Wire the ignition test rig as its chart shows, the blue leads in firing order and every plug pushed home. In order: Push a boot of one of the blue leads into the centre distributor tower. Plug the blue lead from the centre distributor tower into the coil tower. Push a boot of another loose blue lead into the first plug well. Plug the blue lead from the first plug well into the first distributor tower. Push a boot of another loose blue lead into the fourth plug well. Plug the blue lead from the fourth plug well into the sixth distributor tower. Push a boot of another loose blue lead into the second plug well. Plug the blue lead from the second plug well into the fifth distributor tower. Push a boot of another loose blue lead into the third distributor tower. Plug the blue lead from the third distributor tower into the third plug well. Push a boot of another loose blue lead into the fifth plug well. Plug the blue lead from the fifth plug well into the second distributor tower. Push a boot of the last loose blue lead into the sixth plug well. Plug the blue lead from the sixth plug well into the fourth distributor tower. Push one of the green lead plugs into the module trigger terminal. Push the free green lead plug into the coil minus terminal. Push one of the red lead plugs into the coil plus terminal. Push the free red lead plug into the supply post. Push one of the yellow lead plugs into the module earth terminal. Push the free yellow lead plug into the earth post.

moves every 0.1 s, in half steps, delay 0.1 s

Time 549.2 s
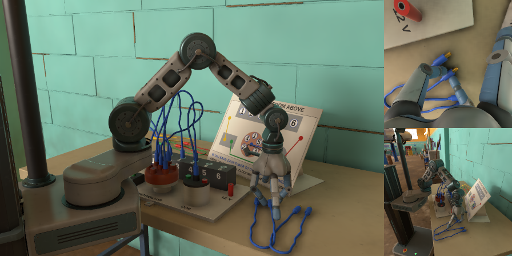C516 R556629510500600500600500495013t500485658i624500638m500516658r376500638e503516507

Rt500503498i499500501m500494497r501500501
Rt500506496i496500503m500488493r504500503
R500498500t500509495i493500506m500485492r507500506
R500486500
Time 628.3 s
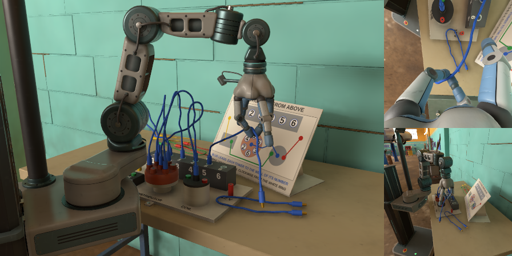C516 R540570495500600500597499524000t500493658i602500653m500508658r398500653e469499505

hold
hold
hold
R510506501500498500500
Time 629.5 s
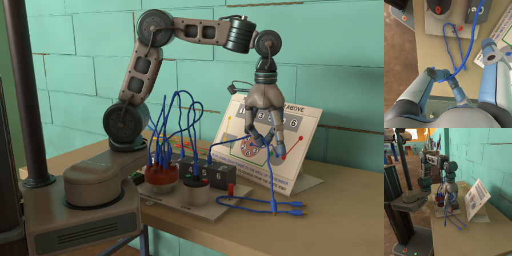C516 R548578497499600499596501529000t500493658i602500653m500508658r398500653e478502504

R504524500500494500500
R502522500
R500522500500498500500
R498524498500496500500e502510504
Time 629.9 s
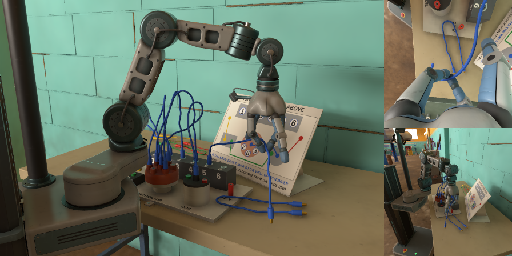C516 R549583498500600499595501532000t500493658i602500653m500508658r398500653e479503504

R496524500
R496522502500496500500
R494522501
R492522501500498500500
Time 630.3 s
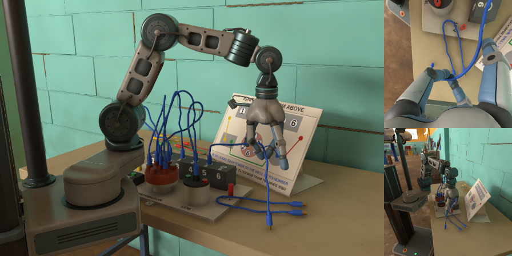C516 R548588498499600500594501535000t500494658i602500653m500508658r398500653e479504505

R487520505500496498500
R485520505
R485520505500498500500
R485518506500498500500
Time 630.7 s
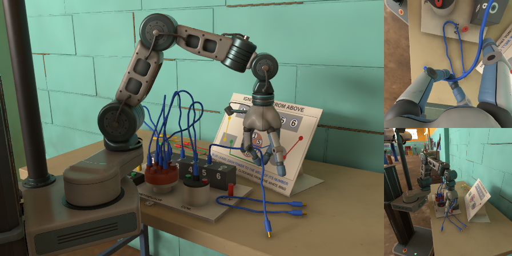C516 R545593499500600500593500536000t500494658i602500653m500508658r398500653e478504505

R483518506500496500500
R483518506
R483520506500498500500
R485520506500498500500
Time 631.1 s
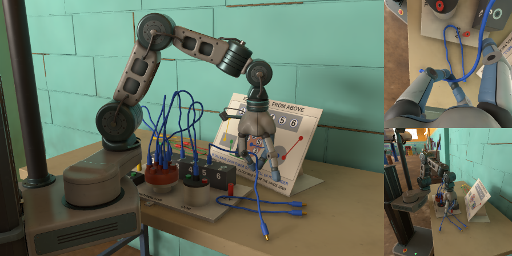C516 R542597500500600500592500538000t500494658i602500653m500508658r398500653e476504506

R487516505500498500500
R492510501
hold
hold
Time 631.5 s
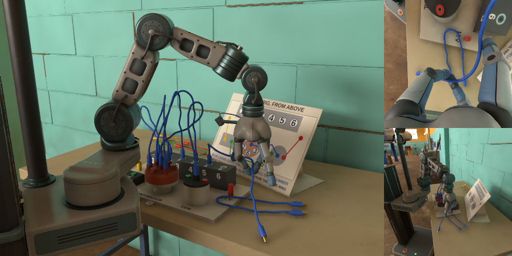C516 R540600501500600500592500539000t500494658i602500653m500508658r398500653e475504506

hold
hold
R502502502500510500500t500503498i502500499m500495497r498500499
R504502502500522500500t500488501i510500494m500509500r490500494
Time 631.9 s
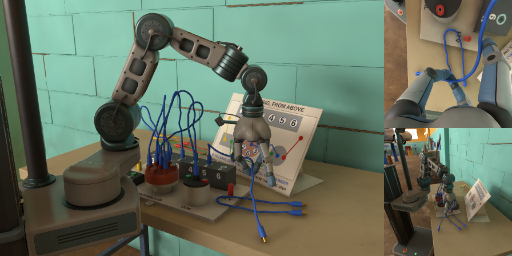C516 R540600501500600500592500538000t500494658i602500653m500508658r398500653e475504506

R506504501500526500500t500473500i515500491m500520500r483500489
R506504501500526500500t500469500i518500488m500526500r481500486
R504502500500516500500t500479499i515500489m500525500
Rt500489499r492500493
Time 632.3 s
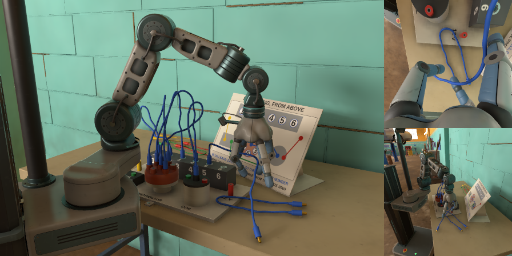C516 R541601501500600500598500521042t500467658i618500644m500527658r381500643e477504506

hold
R500500500500500500500
hold
hold
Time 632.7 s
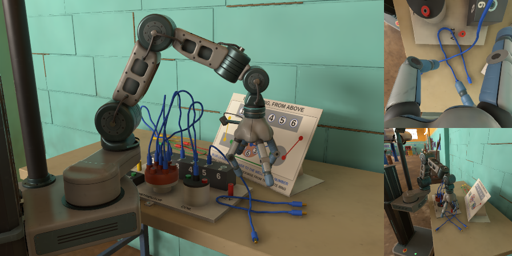C516 R541601501500600500598500520060t500460657i624500638m500539658r376500638e477504506

hold
hold
hold
R499486492500520500500t500502500m500497500
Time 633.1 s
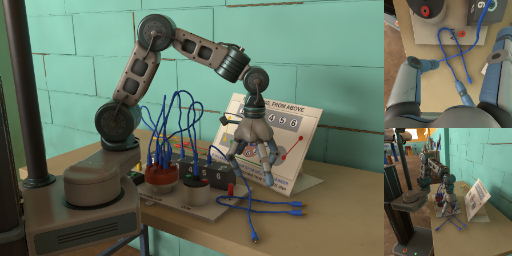C516 R541601501500600500598500520060t500460657i624500638m500539658r376500638e477504506

R498470482500544500500t500512500m500488500
R499456472500570500500m500488500
R498454466500588500500t500512500m500488500
R498460464500596500500t500502499m500497499r501500501
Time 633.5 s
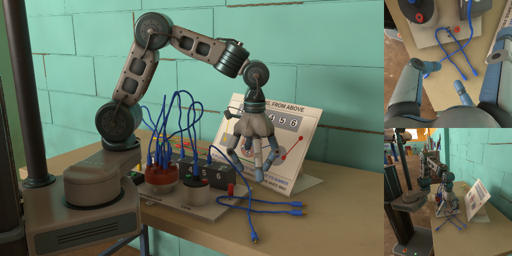C516 R541594497500600500598500482040t500471657i624500638m500530658r376500638e474502505

R496470463500598500500t500505498i498500502m500492497r505500504
R496484465500598500500t500501500i500500499m500498500r500500501
R495496467500598500500t500504499i499500501m500494498r502500502
R495504467498598500500t500504499i495500504m500495498r506500505
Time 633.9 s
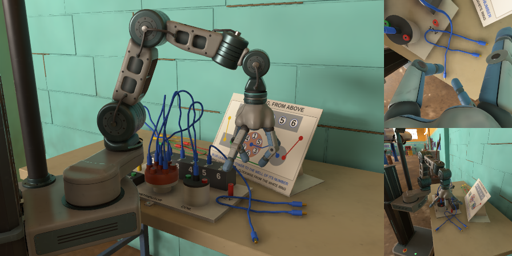C516 R540589489500600500562500421030t500475657i623500639m500524656r378500639e473501503

R495506467498598500500t500503501i501500499m500499501r499500499
R493508467500598500500t500499500i501500499m500500501r499500499
R493512467500598500500t500500501i503500497m500501502r495500496
R493520467500598500500t500501500i501500499m500498500r498500499e505510490
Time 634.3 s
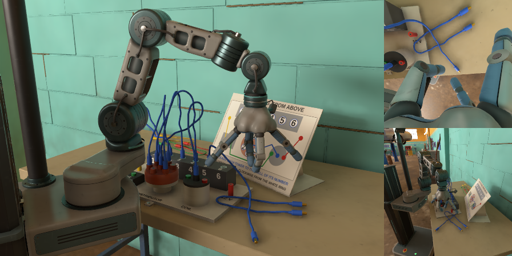C516 R539590482500600500493500400026t500477657i623500639m500522657r378500640e474501501

R493528467500598500500t500501501i501500499m500500501r498500498
R493540469500598500500t500501500i499500501m500496499r501500501
R495552467498598500500t500500501i501500500m500501501r500500499
R493566467498596500500
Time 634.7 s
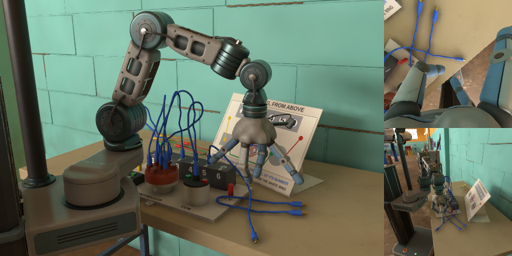C516 R537596476499600500435500424024t500478657i624500638m500521657r376500638e475503498

R491570471498590498500r499500499
R494560477498572498500
R498542484500552498500m500501500
R497522492500528500500
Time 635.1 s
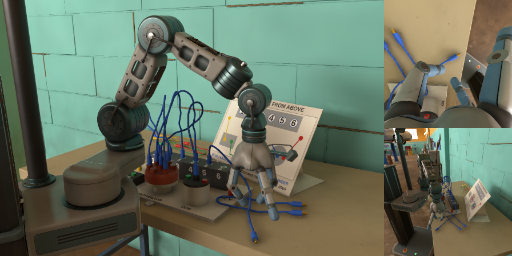C516 R536611470500600500401499483024t500478658i624500638m500521658r376500638e482506494

R498506496
hold
hold
hold
R502512496500498498500
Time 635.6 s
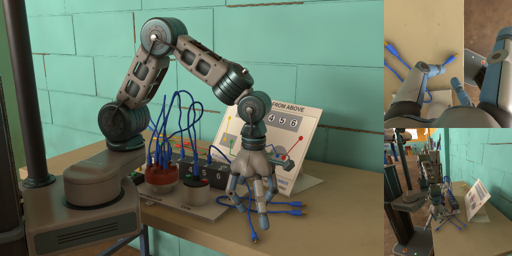C516 R536612469499600500400499491025t500478658i624500638m500522658r376500638e482506493

R503526490500494498500
R506546483500492500500
R506558479500490500500
R506556483500492500500
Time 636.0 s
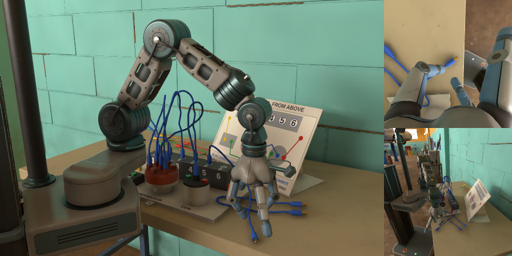C516 R537620466500600500401500487025t500478658i624500638m500522658r376500638e487510490

R503546488500496498500e518526484
R503534494500498498500
R500524500
R500512500
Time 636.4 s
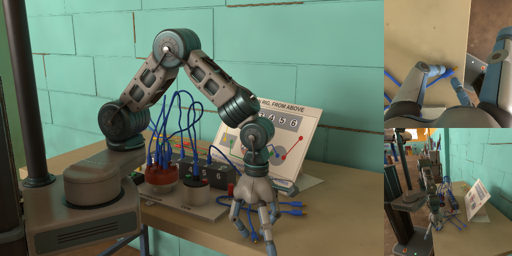C516 R537629464500600500401500483025t500478658i624500638m500522658r376500638e491514487

hold
hold
hold
Rt500499500
hold
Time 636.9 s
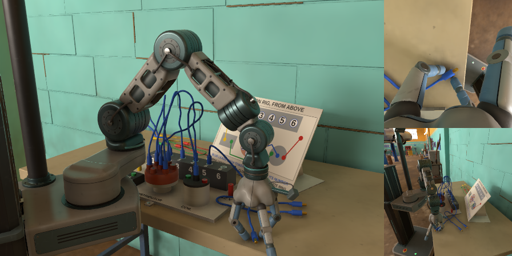C516 R537630464501600500401501483025t500478658i624500638m500522657r376500638e491514487

hold
Rt500505500m500495500
hold
Rt500505500m500495500
Rt500505500m500495500
Rt500505500m500495500
Rt500503500m500499500
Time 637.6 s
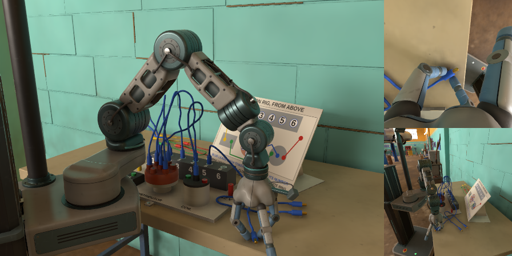C516 R537629464501600500401501483014t500484658i624500638m500517658r376500638e491514487

Rt500503498i499500501m500495497r501500501
Rt500506496i496500503m500489494r506500505
Rt500508495i493500506m500485492r507500506
Rr507500506
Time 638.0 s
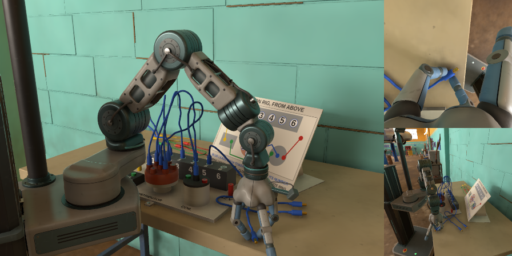C516 R537630464500600500401500483011t500485657i622500640m500516657r378500640e491514487

R502494500t500508496i493500505r507500505
R502482500i493500505r507500505
R504466502502496500500i493500505r507500505
R509450507508490503500i493500505r507500505
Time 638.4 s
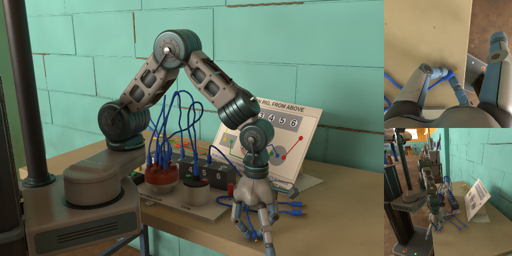C516 R538627465500600500401500483011t500486657i614500646m500515657r387500647e489513488

R517440514514486503500i493500505r507500505
R520436520517482506500i493500504r507500504
R525436529517476508500i493500504r507500504
R532440542519468510500i493500504
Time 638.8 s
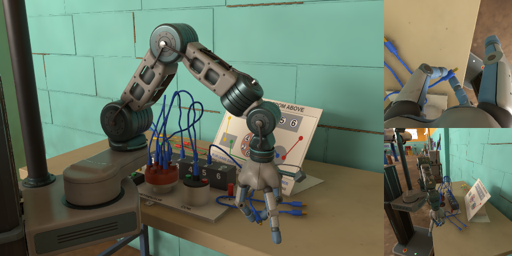C516 R541614468497600509404500472011t500486657i606500652m500515657r395500652e489509488

R534450556521460512500i493500504r505500503
R537460566521454512500
R532470574519452512500
R526478577517452510500
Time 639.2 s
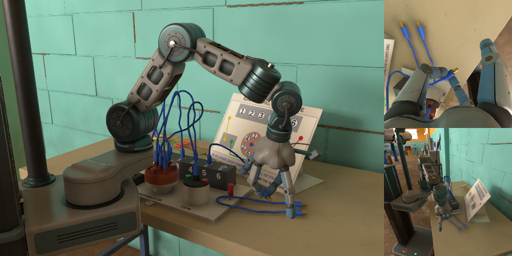C516 R548604481485597520417498444011t500486657i599500656m500515657r400500655e498511487

R518490578514456505500
R510500577510460503500
R502506579506464503500
R498510576502468502500e510518539
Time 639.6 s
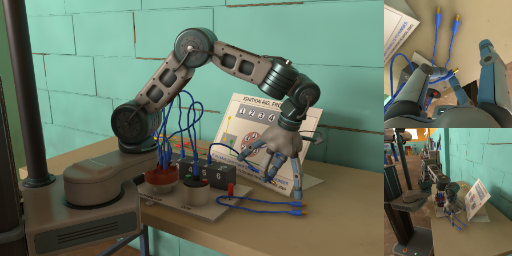C516 R551602497474595520438500421011t500486657i598500656m500515657r401500656e504514491

R495512566502472500500
R495510552502478500500
R499506530502486500500
R501504512
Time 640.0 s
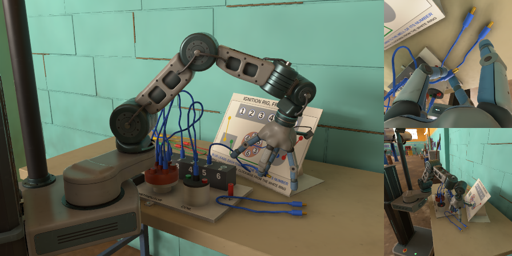C516 R550604510470594515454500411011t500486657i598500656m500515657r401500656e505517498

hold
R498500500
hold
hold
